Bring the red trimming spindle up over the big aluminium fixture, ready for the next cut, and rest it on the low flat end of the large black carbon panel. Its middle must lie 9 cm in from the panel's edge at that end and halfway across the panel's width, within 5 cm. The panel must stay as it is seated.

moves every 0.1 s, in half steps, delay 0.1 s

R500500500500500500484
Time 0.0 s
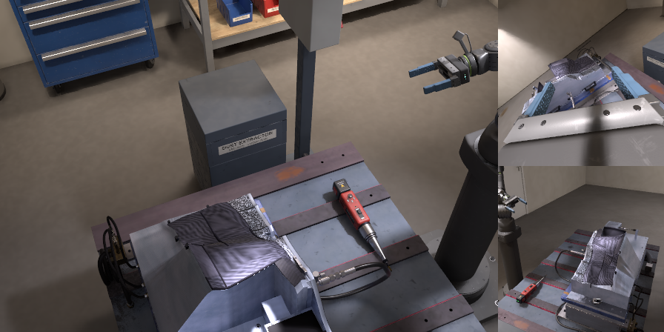C549 R607766564404523482489530595110

R500506500503498498500
R497514500511496494500
R496526501520490490500
R494538499531484484500
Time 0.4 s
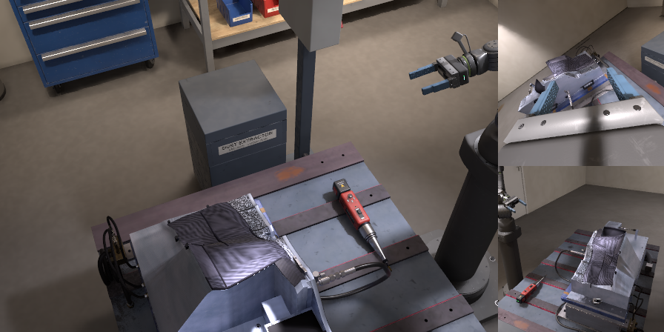C549 R606770564407530480486521597094

R494552499540478480500
R493562498547470477500
R493568498549466475500
R493568498547462477500
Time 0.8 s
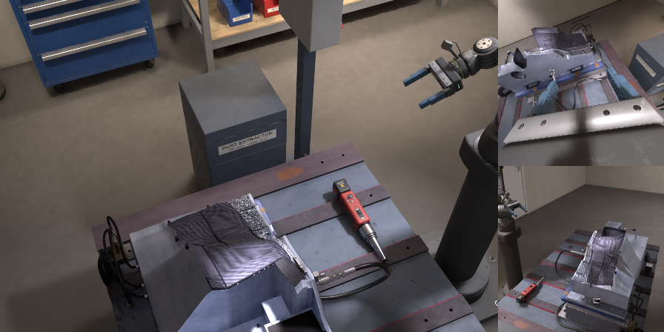C549 R605782564417550475468494595094

R496564498545460476500
R496564498545456476500
R499562498540454477500
R497562500539452478500
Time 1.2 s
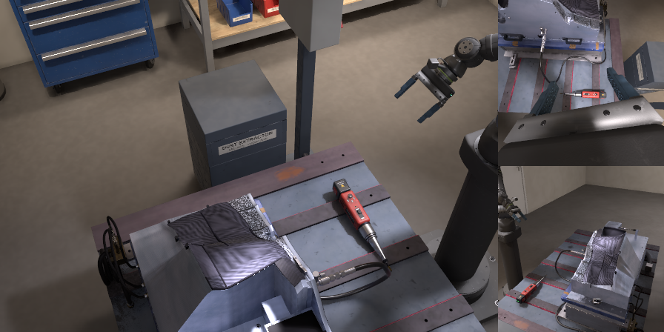C549 R604795563436571471438474574094

R497560500537452479500
R497558500535452481500
R498558501535448481500
R498558501534446482500
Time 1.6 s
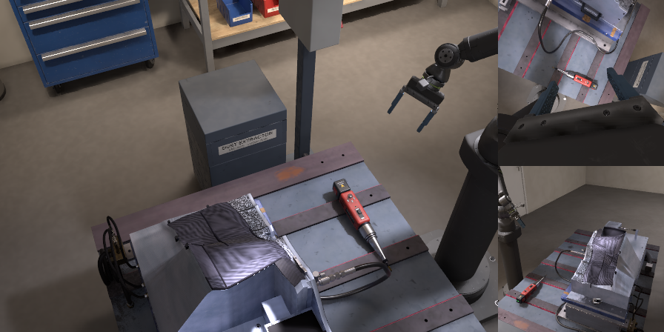C549 R604808563458587473413469537094

R500556500531446481500
R498554501529446483500
R498554501528446484500
R497554502528444484500
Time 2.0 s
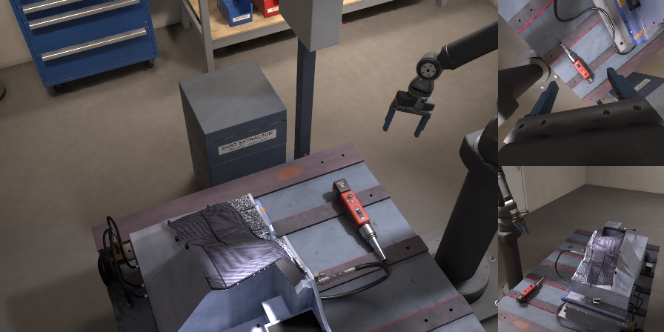C549 R604820564479596481403478493094

R498552504528442484500
R498554504527442482500
R497554502525442483500
R495552504524442482500
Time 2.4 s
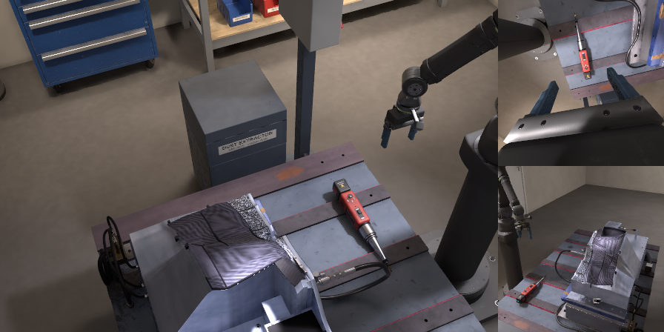C549 R603832564497600495414495450094

R496550505522442483500
R496552505522442483500
R495552506521442481500
R494552505521440481500
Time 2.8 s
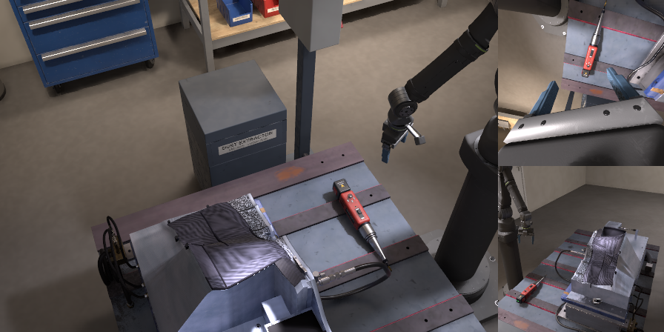C549 R602843565508599513444515419094

R494552505520440480500
R494552505520440480500
R492552506520440480500
R491550504518442481500
